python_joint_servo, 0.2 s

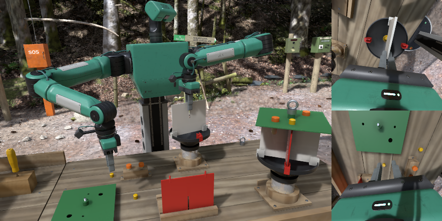R joints 80 59 -95 101 -97 78 -53, 574 -349 932, 0 0 -100, -99 -11 0, 29. L joints 101 25 -98 120 97 -82 -169, 434 33 1072, 0 0 -100, -99 -12 0, 4. Torso joints 700. Base. Camera 1353 -361 1368, -91 28 -29, 30 95 -4
right.servo_j([1.405, 1.022, -1.655, 1.757, -1.700, 1.360, -0.930])
right.gripper.move(0.029)
left.servo_j([1.771, 0.441, -1.713, 2.098, 1.697, -1.426, -2.955])
left.gripper.move(0.004)
torso.move(0.700)
base.move(0.000, 0.000, 0.000)

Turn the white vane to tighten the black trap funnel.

right.servo_j([1.405, 1.023, -1.655, 1.759, -1.700, 1.360, -0.930])
left.servo_j([1.772, 0.441, -1.715, 2.099, 1.697, -1.431, -2.952])
left.gripper.move(0.041)
